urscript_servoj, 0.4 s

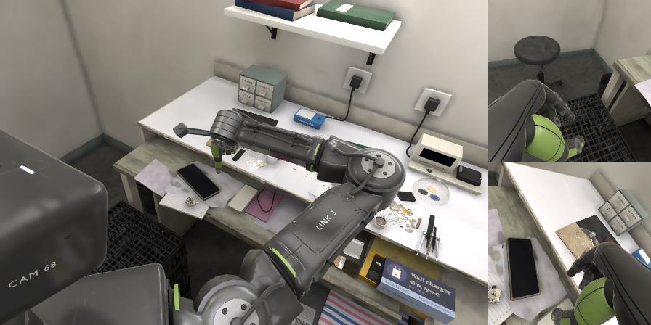R joints 122 64 -116 117 68 -69 70, 495 -291 993, 4 2 -100, 98 -21 4, 32, tips 15 14 125, 15 79 126, 7 44 74, -10 40 66, -22 39 60. L joints 68 37 -89 135 20 -97 149, 433 67 885, 39 -50 -77, -73 -68 7, 13, tips 15 -27 124, 16 -67 125, 6 -43 74, -10 -40 66, -21 -39 60. Torso joints 363. Camera -110 -171 1544, 71 -23 -67, -25 -97 7
servoj([2.1310, 1.1170, -2.0275, 2.0447, 1.1792, -1.2023, 1.2254]) # right
rq_move(169) # right
set_thumb([0.015, 0.014, 0.125]) # right
set_index([0.015, 0.079, 0.126]) # right
set_middle([0.007, 0.044, 0.074]) # right
set_ring([-0.010, 0.040, 0.066]) # right
set_little([-0.022, 0.039, 0.060]) # right
servoj([1.1951, 0.6544, -1.5554, 2.3516, 0.3569, -1.6994, 2.6076]) # left
rq_move(222) # left
set_thumb([0.015, -0.027, 0.124]) # left
set_index([0.016, -0.067, 0.125]) # left
set_middle([0.006, -0.043, 0.074]) # left
set_ring([-0.010, -0.040, 0.066]) # left
set_little([-0.021, -0.039, 0.060]) # left
set_torso([0.363])

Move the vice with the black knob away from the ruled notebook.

servoj([2.0691, 0.9290, -2.0135, 2.0551, 1.1919, -1.1692, 1.2954]) # right
rq_move(170) # right
set_middle([0.007, 0.044, 0.073]) # right
set_little([-0.021, 0.039, 0.059]) # right
servoj([1.1936, 0.6534, -1.5574, 2.3511, 0.3536, -1.6994, 2.6086]) # left
set_index([0.015, -0.067, 0.125]) # left
set_middle([0.006, -0.043, 0.075]) # left
set_torso([0.364])
